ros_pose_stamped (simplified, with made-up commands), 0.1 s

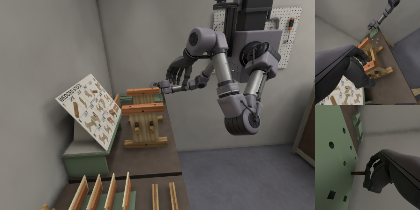R 528 -669 869, 6 -78 -63, 96 -13 24, 0, tips 15 35 108, 22 55 109, 5 44 64, -12 41 57, -27 39 52. L 411 234 1193, 25 3 -97, -24 97 -3, 57, tips 15 -11 124, 24 -82 126, 5 -82 126, -14 -83 121, -36 -83 109. Base. Camera 533 952 1416, -2 -91 -40, -100 5 -5
right_pose: {position: {x: 0.5284, y: -0.6694, z: 0.8687}, orientation: {x: 0.712, y: 0.554, z: -0.240, w: 0.358}}
right_gripper: {position: 0.0000}
right_thumb: {thumb_x: 0.0153, thumb_y: 0.0352, thumb_z: 0.1081}
right_index: {index_x: 0.0215, index_y: 0.0545, index_z: 0.1093}
right_middle: {middle_x: 0.0050, middle_y: 0.0436, middle_z: 0.0643}
right_ring: {ring_x: -0.0116, ring_y: 0.0414, ring_z: 0.0569}
right_little: {little_x: -0.0274, little_y: 0.0387, little_z: 0.0520}
left_pose: {position: {x: 0.4106, y: 0.2342, z: 1.1930}, orientation: {x: -0.120, y: 0.985, z: -0.002, w: 0.125}}
left_gripper: {position: 0.0567}
left_thumb: {thumb_x: 0.0152, thumb_y: -0.0108, thumb_z: 0.1242}
left_index: {index_x: 0.0237, index_y: -0.0825, index_z: 0.1257}
left_middle: {middle_x: 0.0050, middle_y: -0.0825, middle_z: 0.1256}
left_ring: {ring_x: -0.0140, ring_y: -0.0825, ring_z: 0.1215}
left_little: {little_x: -0.0356, little_y: -0.0828, little_z: 0.1091}
base: {forward: 0.0000, left: 0.0000, turn_left: 0.000}

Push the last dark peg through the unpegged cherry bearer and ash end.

right_pose: {position: {x: 0.5284, y: -0.6694, z: 0.8887}, orientation: {x: 0.712, y: 0.554, z: -0.240, w: 0.358}}
right_gripper: {position: 0.0002}
right_thumb: {thumb_x: 0.0163, thumb_y: 0.0395, thumb_z: 0.1065}
right_index: {index_x: 0.0215, index_y: 0.0498, index_z: 0.1066}
right_middle: {middle_x: 0.0050, middle_y: 0.0443, middle_z: 0.0631}
right_ring: {ring_x: -0.0116, ring_y: 0.0420, ring_z: 0.0556}
right_little: {little_x: -0.0271, little_y: 0.0385, little_z: 0.0521}
left_gripper: {position: 0.0569}
left_thumb: {thumb_x: 0.0153, thumb_y: -0.0108, thumb_z: 0.1243}
left_index: {index_x: 0.0240, index_y: -0.0827, index_z: 0.1257}
left_ring: {ring_x: -0.0140, ring_y: -0.0824, ring_z: 0.1215}
left_little: {little_x: -0.0352, little_y: -0.0820, little_z: 0.1093}
base: {forward: -0.0001, left: 0.0000, turn_left: 0.000}
